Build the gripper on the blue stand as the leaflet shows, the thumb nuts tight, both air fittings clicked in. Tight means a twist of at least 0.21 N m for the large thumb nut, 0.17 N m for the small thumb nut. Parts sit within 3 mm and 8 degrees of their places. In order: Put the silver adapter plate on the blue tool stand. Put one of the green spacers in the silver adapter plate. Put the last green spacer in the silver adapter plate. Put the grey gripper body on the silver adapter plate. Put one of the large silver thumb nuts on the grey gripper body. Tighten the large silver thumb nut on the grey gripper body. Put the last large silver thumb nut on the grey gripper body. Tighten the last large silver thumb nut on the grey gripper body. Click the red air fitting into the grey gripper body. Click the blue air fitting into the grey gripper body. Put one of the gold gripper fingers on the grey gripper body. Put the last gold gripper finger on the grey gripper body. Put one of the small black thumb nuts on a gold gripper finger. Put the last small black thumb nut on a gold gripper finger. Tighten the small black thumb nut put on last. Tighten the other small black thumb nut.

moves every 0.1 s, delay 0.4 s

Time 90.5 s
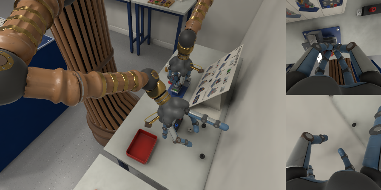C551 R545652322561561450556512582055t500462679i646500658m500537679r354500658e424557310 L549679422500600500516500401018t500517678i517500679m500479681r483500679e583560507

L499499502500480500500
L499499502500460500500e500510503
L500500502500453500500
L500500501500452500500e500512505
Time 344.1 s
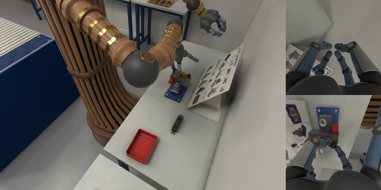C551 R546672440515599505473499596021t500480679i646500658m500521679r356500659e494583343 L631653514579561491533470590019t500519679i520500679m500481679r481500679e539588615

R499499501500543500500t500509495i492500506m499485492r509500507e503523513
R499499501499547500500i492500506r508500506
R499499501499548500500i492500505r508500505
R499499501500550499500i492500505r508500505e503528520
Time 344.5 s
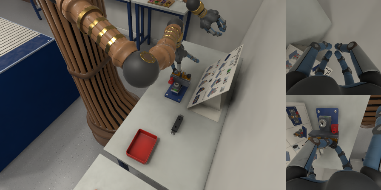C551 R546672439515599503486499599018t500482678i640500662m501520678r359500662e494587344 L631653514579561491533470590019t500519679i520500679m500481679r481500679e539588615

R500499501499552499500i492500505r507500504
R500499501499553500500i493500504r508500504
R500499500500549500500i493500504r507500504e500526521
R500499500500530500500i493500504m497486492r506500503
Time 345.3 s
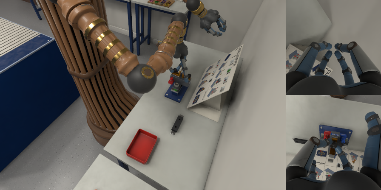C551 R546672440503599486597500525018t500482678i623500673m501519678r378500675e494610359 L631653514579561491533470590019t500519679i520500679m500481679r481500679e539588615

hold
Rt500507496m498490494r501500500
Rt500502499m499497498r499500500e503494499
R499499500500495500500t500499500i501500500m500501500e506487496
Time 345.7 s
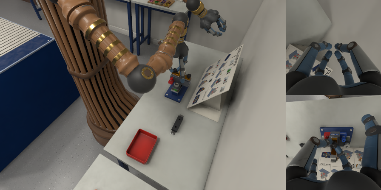C551 R546672440503599485598500521018t500482678i616500676m501519678r383500677e494610359 L631653514579561491533470590019t500519679i520500679m500481679r481500679e539588615

R498499499500476500500t500499500m500501500e506480490
R498499499500457499500t500499500m500502500
R497499498500449499500t500498500i499500500m500503500e501471481
R497499498501448500500t500498499i499500500
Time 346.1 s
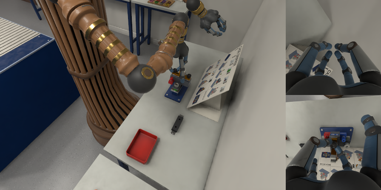C551 R546672440503599485598500522019t500481679i616500677m501520678r383500677e495607358 L631653514579561491533470590019t500519679i520500679m500481679r481500679e539588615

R497499499501450501500i505500497r495500497e499470482
R498500499500451500500t500498500i516500491r486500492
R498499498500452500500i517500491r480500488
R498499498501453500500i520500487m499501500r480500486e497474486
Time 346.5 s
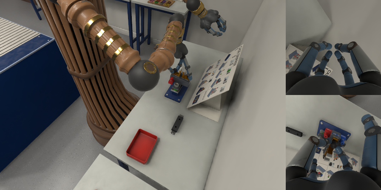C551 R546672440512599489566500575024t500478679i616500677m501522678r382500677e496596351 L631653514579561491533470590019t500519679i520500679m500481679r481500679e539588615

R499499498501462500500i515500489r488500491
R498499498501481500500i511500491r491500492
Ri507500495r494500495
hold
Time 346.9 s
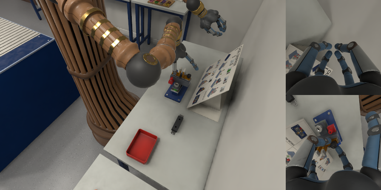C551 R546672440516599500497501600028t500476679i631500668m501523679r367500668e495583344 L631653514579561491533470590019t500519679i520500679m500481679r481500679e539588615

R499499500
Rt500505500m500496500
hold
R499500500500501500500t500505500m500495500
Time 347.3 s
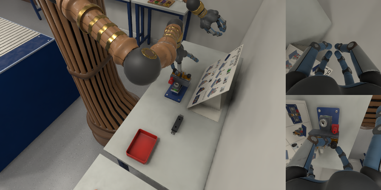C551 R546672439515599505472500596029t500476679i646500658m500524679r355500658e495581342 L631653514579561491533470590019t500519679i520500679m500481679r481500679e539588615

Rt500504500m500495500
R498499500500501500500t500502499m500496498
R498499500500502500500t500506496i497500503m500491494r503500503
R499500500500510500500t500510494i492500507m500486491r508500506
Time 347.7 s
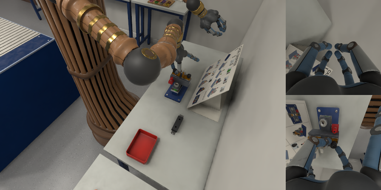C551 R546672439515599505472500596022t500480679i646500658m500522679r354500658e495581343 L631653514579561491533470590019t500519679i520500679m500481679r481500679e539588615

R499499500500528500500r508500507
R498499501500541500500i491500507r508500506e503522512
R498499501499546500500i491500507r508500506
R499499501499548500500i492500506r508500506
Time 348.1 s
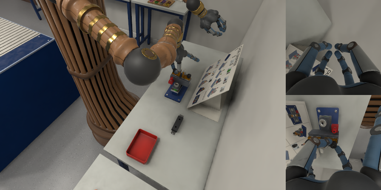C551 R546672440515599504476500597019t500482678i644500659m500520678r356500659e495582343 L631653514579561491533470590019t500519679i520500679m500481679r481500679e539588615

R500499501500550500500i493500504m498487493r508500505e503528519
R500499501500552500500i497500502r508500505
R500499501499553500500e502528521
R500499501499551499500i495500503r506500503
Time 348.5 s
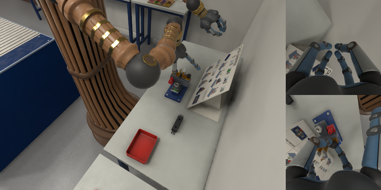C551 R546672440514599495536500593018t500482678i634500668m501520678r366500667e496593349 L631653514579561491533470590019t500519679i520500679m500481679r481500679e539588615

R500499500499533499500i496500502
Rr504500502
Ri497500501r505500502
R499499499500500500500i496500502
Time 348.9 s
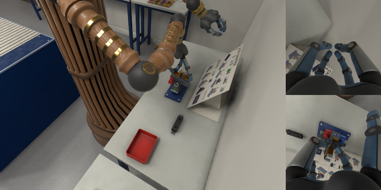C551 R546672440506599486592500540018t500482678i630500670m501519678r374500673e495606357 L631653514579561491533470590019t500519679i520500679m500481679r481500679e539588615

Ri495500503m498488494r504500502
Rt500508496i496500502m498490495r502500501
R499499500500499499500t500503498i500500499m499496498r499500500e504493499
R499499500500496499500t500499500i503500498m500501500r498500499e507486496
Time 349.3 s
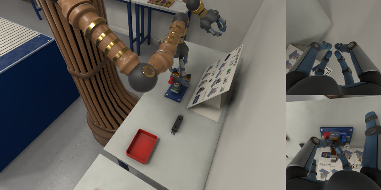C551 R546672440503599485598500521018t500482678i625500673m500519678r379500675e495608358 L631653514579561491533470590019t500519679i520500679m500481679r481500679e539588615

R499499499500479500500t500499500e506479491
R498499499500459500500t500499500m500502500
R497499498500449500500t500498500m500503500e501471482
R497499498501448500500t500499499
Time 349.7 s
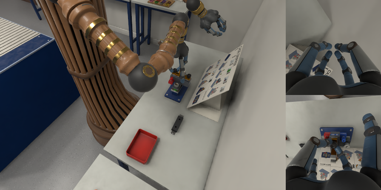C551 R546672440503599485597500522019t500481679i620500675m500520678r382500676e497605358 L631653514579561491533470590019t500519679i520500679m500481679r481500679e539588615

R498499498501450500500t500499499i501500499m500501500r498500499e498472482
R498499498501451500500t500498500i512500493r486500492
R498499498500452500500i516500490m500501500r483500490
R498499498500453500500i516500489m500501501r484500489e498473487
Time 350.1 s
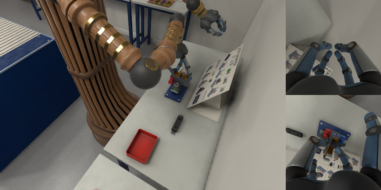C551 R546672440511599488574500567023t500479679i623500673m500521678r381500676e498596353 L631653514579561491533470590019t500519679i520500679m500481679r481500679e539588615

R498499499501461500500i511500491r486500489
R499499499501479500500i507500494r490500492
Ri505500496r492500494
hold
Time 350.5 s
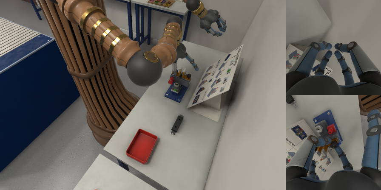C551 R546672440516599500499501600027t500477679i636500666m500523678r367500668e496581344 L631653514579561491533470590019t500519679i520500679m500481679r481500679e539588615

Ri501500499
Rt500504500m500495500
R498499499t500505500
R498499499500501500500t500505500m500495500
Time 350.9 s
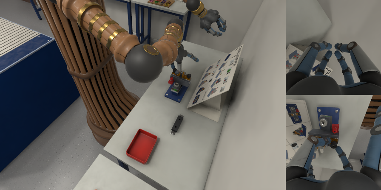C551 R546672440515599505472500596028t500476679i646500658m500524679r354500658e496579343 L631653514579561491533470590019t500519679i520500679m500481679r481500679e539588615

Rm500498499
R498500500500501500500t500503498i502500498m500493496r501500501
R498500500500502500500t500506496i498500502m500488493r504500504
R498499500500509500500t500509494i494500505m500484491r509500507
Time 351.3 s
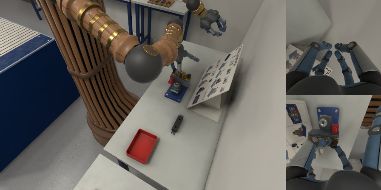C551 R546672439515599505472500596022t500480679i644500660m500521680r354500658e496579343 L631653514579561491533470590019t500519679i520500679m500481679r481500679e539588615

R499499500500525500500i491500507m500486492r509500507
R498499500500540500500i491500506r508500506e503520511
R498498501500547500500t500508496i494500504m499486493r508500506
R499499501499548500500i498500501r508500505
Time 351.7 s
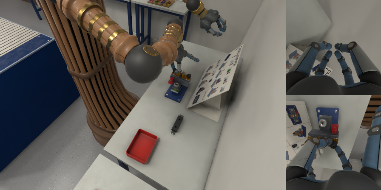C551 R546672440515599504476500597019t500481678i642500662m500520679r356500660e496580343 L631653514579561491533470590019t500519679i520500679m500481679r481500679e539588615

R500499501499549500500i501500499r508500505e505526518
R500499501499550500500r508500505
R500499500500551500500t500509495r508500505
R500499500500551499500e500527518
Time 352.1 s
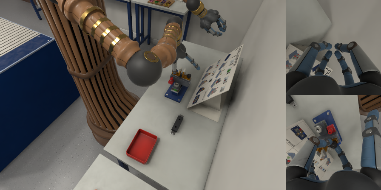C551 R546672440514599495535499594018t500481678i627500672m501519678r367500668e496591348 L631653514579561491533470590019t500519679i520500679m500481679r481500679e539588615

R499499500499537499500
R499499500499515500500
hold
hold
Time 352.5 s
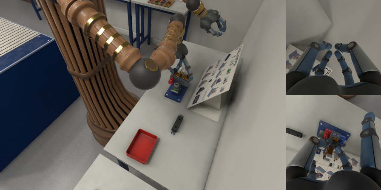C551 R546672440507599487585500552018t500481678i624500674m501519678r376500673e497600354 L631653514579561491533470590019t500519679i520500679m500481679r481500679e539588615

Rt500506497i504500498m498492496e503494499
R499499500500496499500t500501499i501500499m500498499e505487497
R498499499500477500500t500499500i499500500m500501500e505480492
R497499499500457500500t500499500i499500501m500502500
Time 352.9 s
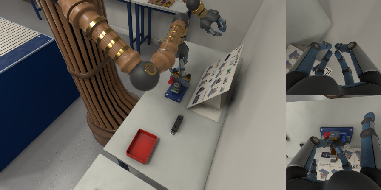C551 R546672440503599485598501521018t500481678i624500674m501519678r379500675e497605358 L631653514579561491533470590019t500519679i520500679m500481679r481500679e539588615

R497499498500449500500t500498500i496500502m501502500e501472483
R498499498501448500500t500498500m501502500
R498499498501450500500t500498500i503500499m500502500r495500497e498471483
R498499498501451500500i509500495r490500494
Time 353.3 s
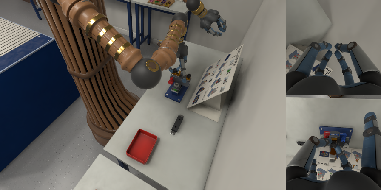C551 R546672440507599486590500544021t500479679i623500674m500520679r379500675e498597354 L631653514579561491533470590019t500519679i520500679m500481679r481500679e539588615

R498499498500452500500t500499500i514500492m499502500r486500491
R498499498500454500500i514500491r486500490e498475489
R498499499501463500500t500499500i512500491r487500490
R499498499501480500500i510500492r489500492
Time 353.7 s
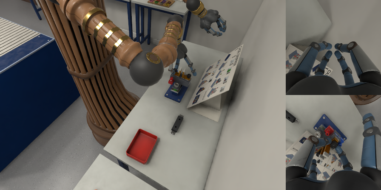C551 R546672440515599495533500594026t500477679i623500675m501522679r377500674e498584347 L631653514579561491533470590019t500519679i520500679m500481679r481500679e539588615

R499499499i508500493r493500494
Ri505500495r496500496
Rr498500498
Rt500504500i504500496m500496500
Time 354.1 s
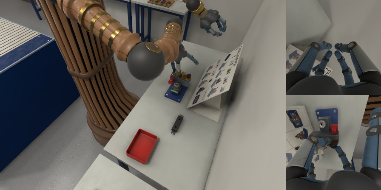C551 R546672440515599504473500596028t500476679i639500664m500524679r361500663e497576343 L631653514579561491533470590019t500519679i520500679m500481679r481500679e539588615

R498499500500501500500m500495500r499500499
Rt500505500
R499499499500501500500t500505500m500495500
R499499499500502500500t500501499i505500496m500497498
